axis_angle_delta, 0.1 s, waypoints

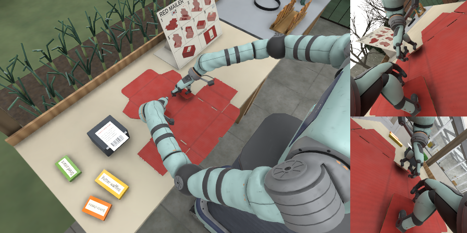R 546 -59 22, 7 13 -99, 44 88 15, 31, tips 14 9 91, 13 70 91, 5 36 62. L 545 60 21, 7 -13 -99, -45 88 -14, 31, tips 13 -9 91, 13 -70 92, 5 -37 62. Base. Camera 166 457 829, 33 -42 -84, -76 -65 3

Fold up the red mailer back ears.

right position: -0.9 -2.1 3.0; rotation: -0.20 0.14 0.97 6.5; gripper: 3.1; thumb: 0.0 -0.1 -0.1; index: 0.0 0.1 0.0; middle: 0.0 0.0 0.0
left position: -0.5 2.2 2.0; rotation: 0.21 0.11 -0.97 7.0; gripper: 3.1; thumb: 0.0 0.1 -0.1; index: 0.0 0.0 0.0; middle: 0.0 0.0 0.0
base: 0.0 0.0 0.0
